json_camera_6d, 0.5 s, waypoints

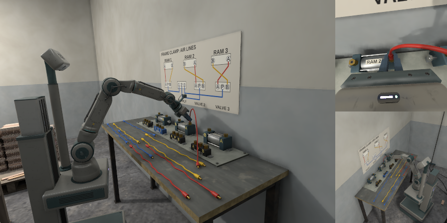R 147 52 1294, 64 61 47, 49 15 -86, 14. Base. Camera 429, -4 -98 -20
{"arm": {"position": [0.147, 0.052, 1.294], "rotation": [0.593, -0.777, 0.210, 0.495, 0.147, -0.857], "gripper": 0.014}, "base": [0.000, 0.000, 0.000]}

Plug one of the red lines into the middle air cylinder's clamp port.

{"arm": {"position": [0.147, 0.061, 1.296], "rotation": [0.601, -0.770, 0.215, 0.495, 0.147, -0.856], "gripper": 0.000}, "base": [0.000, 0.000, 0.000]}
